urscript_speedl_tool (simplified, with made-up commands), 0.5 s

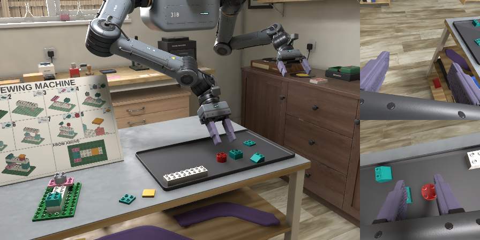R 131 396 968, 29 72 -63, -90 0 -43, 44. L 490 269 1393, 10 51 -85, -100 5 -9, 94. Base. Camera 471, -1 32 95, 100 3 0

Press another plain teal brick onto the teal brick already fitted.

right: speedl(in_tool([-0.019, -0.076, 0.031, 0.05, 0.01, -0.05]), a=5)
right: rq_move(135)
left: speedl(in_tool([0.000, 0.000, 0.000, 0.00, 0.00, 0.00]), a=5)
left: rq_move(0)
set_base([0.000, 0.000, 0.000])
